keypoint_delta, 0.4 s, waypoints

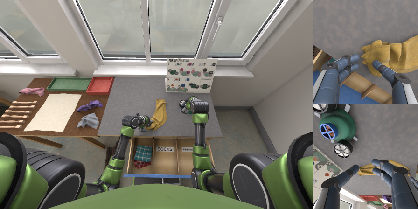R 195 709 427, -27 93 25, -37 14 -92, 29, tips 0 -24 145, 12 22 147, -12 23 147. L -78 808 311, 6 100 5, 81 -7 58, 30, tips 0 24 145, 12 -23 146, -12 -23 147. Base. Head 0 57. Camera 1601, 0 84 54, 100 0 0

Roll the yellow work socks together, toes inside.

R500500500502499504499501496t500500500i500499500m500501500 L492504494505499502497500498t500500500i500500500m500500500 B500500500
